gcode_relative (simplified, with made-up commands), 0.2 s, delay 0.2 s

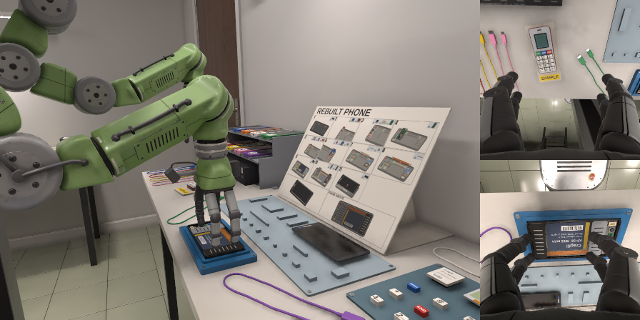R 364 -121 48, 0 4 -100, -1 100 4, 88, tips 18 -52 147, 18 52 147, -18 52 147, -18 -52 146. L 432 289 173, 0 0 -100, 0 -100 0, 126, tips 18 74 147, 18 -74 147, -18 -74 147, -18 74 147. Base. Camera 207 -693 303, 34 92 -19, 93 -36 -5

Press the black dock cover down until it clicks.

T1 G91 G1 X-0.3 Y5.0 Z0.7 A0.0 B0.0 C0.0 S88.1
